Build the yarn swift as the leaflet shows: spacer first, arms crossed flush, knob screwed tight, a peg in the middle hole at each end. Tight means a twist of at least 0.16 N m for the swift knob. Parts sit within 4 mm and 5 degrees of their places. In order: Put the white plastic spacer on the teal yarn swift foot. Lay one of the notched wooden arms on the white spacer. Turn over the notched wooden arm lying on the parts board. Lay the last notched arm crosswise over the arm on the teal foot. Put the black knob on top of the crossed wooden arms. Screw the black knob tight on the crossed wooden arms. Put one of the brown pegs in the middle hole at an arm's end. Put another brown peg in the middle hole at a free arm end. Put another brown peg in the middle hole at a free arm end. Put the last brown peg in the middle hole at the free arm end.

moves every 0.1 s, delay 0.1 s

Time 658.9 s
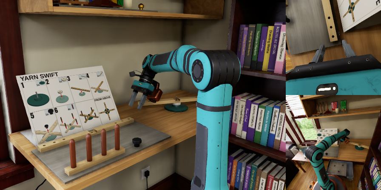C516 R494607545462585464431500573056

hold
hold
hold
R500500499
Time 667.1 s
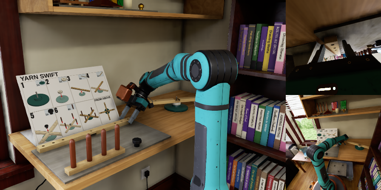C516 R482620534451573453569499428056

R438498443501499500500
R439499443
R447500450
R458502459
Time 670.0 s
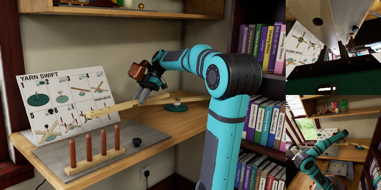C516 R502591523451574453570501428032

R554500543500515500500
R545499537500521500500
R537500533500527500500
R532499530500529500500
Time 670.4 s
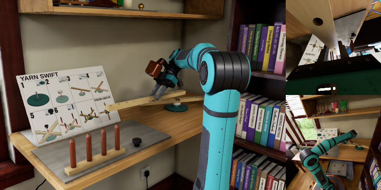C516 R520591538446574460560500420032

R529499527500530500500
R527499526500530500500
R525500525500530500500
R524500524501530500500
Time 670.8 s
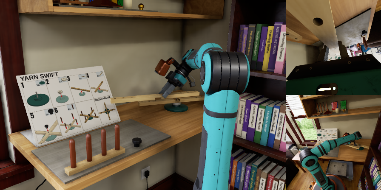C516 R529591548436574478532500405032

R523500524501530500500
R522499523501530500500
R521499524500530500500
R520500524500530500500
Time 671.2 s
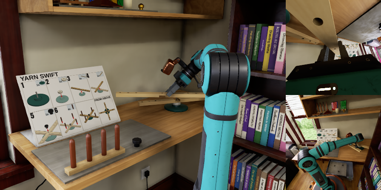C516 R536591556432574500500500400032

R519500525500530500500
R519500525501530500500
R519500526501530500500
R519501526501531500500
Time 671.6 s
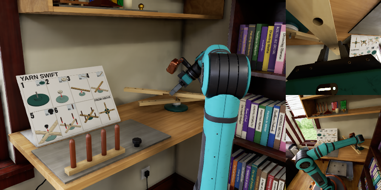C516 R542592564436574521468499405032

R519502528501531500500
R518502529501530500500
R517503532501530500500
R517503534501530500500
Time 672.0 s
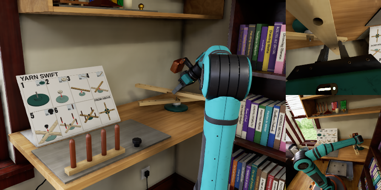C516 R548593573447574541438499421032

R516504537501530500500
R516505539501530500500
R514510540501529499500
R511515538501526500500
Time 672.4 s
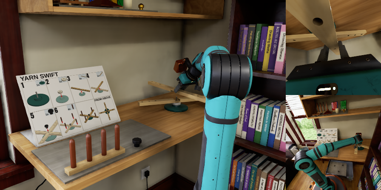C516 R553594584463574556416499445032

R507522529501519500500
R504525518
R502520508
hold
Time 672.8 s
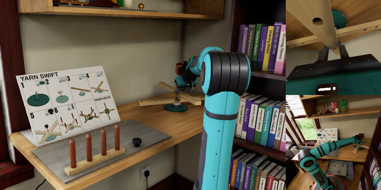C516 R556601595477574563406499466032

hold
hold
hold
R499499499
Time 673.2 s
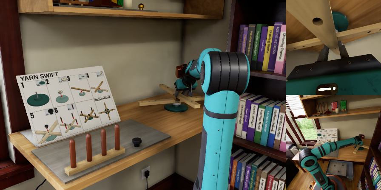C516 R556604596478574563405500467032

R499501499
R498503500501500499500
R499504500
R499505499
R500505499
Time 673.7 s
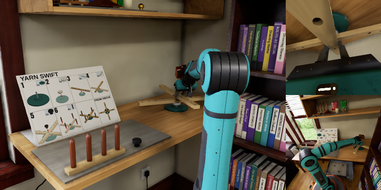C516 R556605596478574564405500467032

R500506498
R500506499
R500506498
R500506499
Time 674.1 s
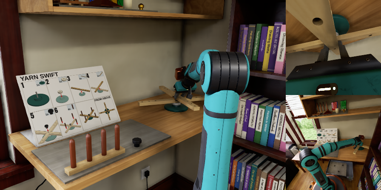C516 R556607596478574564405501467032

R500506499
R500506499
R500506498
R500506498
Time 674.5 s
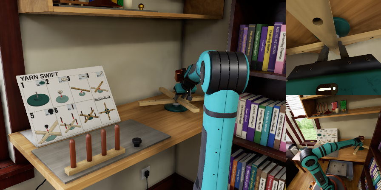C516 R556610596479574564405501467032

R500505498
R500498499
hold
hold
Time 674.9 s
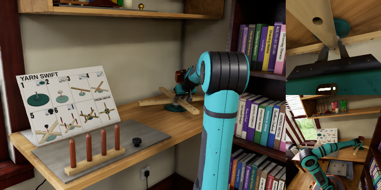C516 R556610596478573565405501468032

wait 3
R500498498
hold
R500497498500500501500
hold
hold
